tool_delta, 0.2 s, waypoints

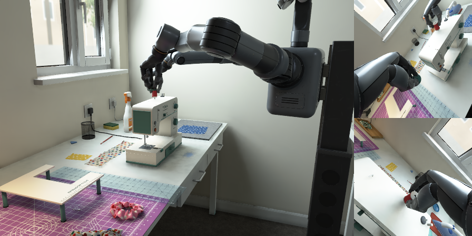R -119 213 1529, 0 100 1, -99 0 16, 21, tips 17 26 124, 25 63 125, 6 65 124, -14 43 56. L -98 146 1192, 0 100 -2, 71 -1 -71, 5, tips 17 -36 123, 25 -58 125, 6 -56 125, -14 -42 56. Base. Camera 549, 0 23 97, 100 -1 0

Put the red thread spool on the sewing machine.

R500500505500500500485t501513497i499493498m500494498r500500500 L500500500500500500495t502482493i499509497m500509496r500500501 B500500500
